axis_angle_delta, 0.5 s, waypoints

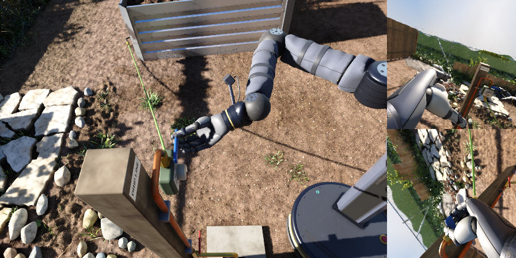R 559 -529 1278, 93 -28 25, 11 -44 -89, 14, tips 16 32 123, 20 60 124, 3 62 125, -12 56 121, -28 59 109. L 508 100 1413, 2 -88 -48, -94 15 -30, 96, tips 15 12 123, 21 -106 124, 4 -106 125, -13 -107 122, -28 -104 102. Camera 743 -181 1837, -33 -48 -81, -71 69 -12

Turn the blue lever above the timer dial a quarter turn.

right position: 0.3 0.5 2.8; rotation: -0.72 0.70 0.00 16.7; gripper: 0.0; thumb: 0.2 2.7 -1.2; index: 0.0 -1.5 -0.6; middle: 0.1 -0.9 -0.4; ring: 0.1 -0.5 -0.2; little: 0.0 -0.1 0.0
left position: -0.1 0.1 0.0
